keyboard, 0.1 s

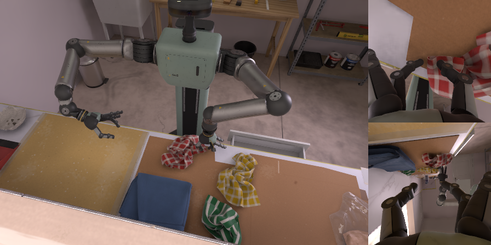R -346 941 668, 85 50 -19, 22 -1 97, 49, tips 0 -34 145, 23 103 129, 0 33 146, -23 103 129. L 127 1106 666, -1 100 0, -98 -1 -22, 27, tips 0 24 145, 23 -103 129, 0 -20 147, -23 -103 129. Base. Camera 1979, 0 79 61, 100 -1 0

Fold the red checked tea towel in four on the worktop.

L> x10 thumb 0 -1 0 middle 0 1 0
